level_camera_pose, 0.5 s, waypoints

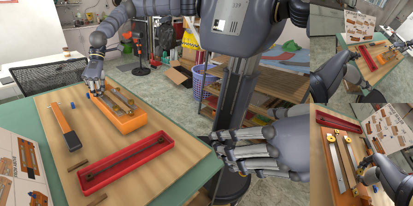R -244 342 630, 0 100 1, -15 1 -99, 19, tips 15 29 124, 24 62 125, 6 63 125, -10 43 56, -22 42 51. L 148 186 213, -19 57 80, 92 -18 34, 96, tips 15 12 123, 21 -106 124, 4 -106 125, -13 -107 122, -28 -104 102. Base. Camera 441, -2 54 84, 100 3 0
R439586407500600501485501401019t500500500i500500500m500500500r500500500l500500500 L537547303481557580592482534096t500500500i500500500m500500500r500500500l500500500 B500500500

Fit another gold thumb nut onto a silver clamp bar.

R439586408500600500430500429004t501514496i500496498m500491496l501499501 L537546303481557580592482534096
